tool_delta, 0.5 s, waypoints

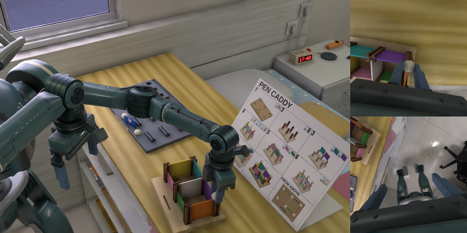R -217 649 663, 0 100 0, -37 0 -93, 110. L 125 876 781, -2 100 -1, 30 0 -96, 25. Base. Camera 980, 0 60 80, 100 -1 0

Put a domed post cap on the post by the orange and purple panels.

R500500500 L500500502500500500515 B500500500
